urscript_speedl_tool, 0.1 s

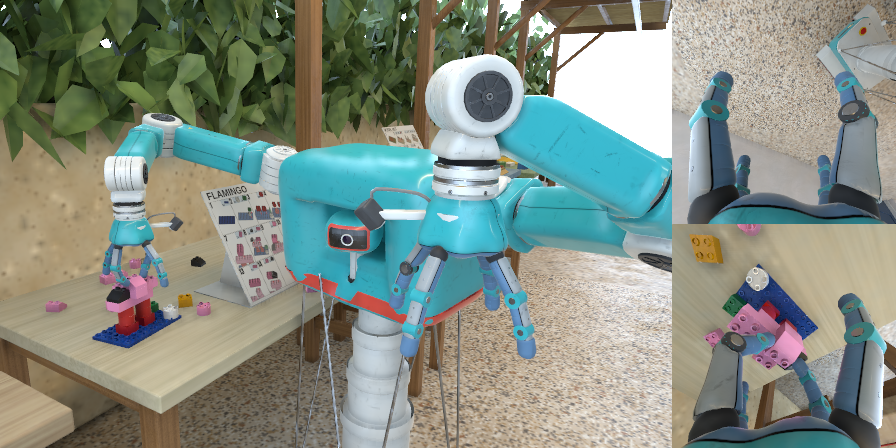R -409 358 979, -1 100 2, -38 1 -92, 32, tips 0 -22 122, 75 0 121, 0 23 123, -76 0 121. L 120 209 459, 0 100 0, -70 0 72, 126, tips 0 73 123, 73 0 123, 0 -73 123, -73 0 123. Base. Camera 482, 0 24 97, 100 -1 0

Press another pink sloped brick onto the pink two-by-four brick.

speedl(in_tool([-0.036, -0.004, -0.106, 0.02, 0.01, 0.17]), a=5) # right
rq_move(160) # right
set_thumb([0.000, 0.000, 0.000]) # right
set_index([0.071, 0.000, -0.041]) # right
set_middle([0.000, 0.000, 0.000]) # right
set_ring([-0.021, 0.000, -0.021]) # right
speedl(in_tool([0.000, 0.000, 0.000, 0.00, 0.00, 0.00]), a=5) # left
rq_move(0) # left
set_thumb([0.000, 0.000, 0.000]) # left
set_index([0.000, 0.000, 0.000]) # left
set_middle([0.000, 0.000, 0.000]) # left
set_ring([0.000, 0.000, 0.000]) # left
set_base([0.000, 0.000, 0.00])
